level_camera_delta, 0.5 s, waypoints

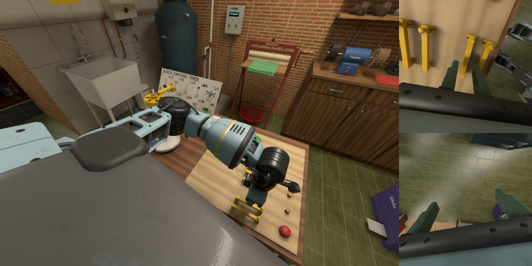R 517 227 -85, 0 100 1, 15 -1 99, 110. L 185 524 215, -1 100 0, -50 0 -86, 28. Base. Head 39 44. Camera 1424, 0 69 72, 100 0 0

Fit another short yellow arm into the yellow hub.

R500500500 L500541499499501498500 B500500500 E500500
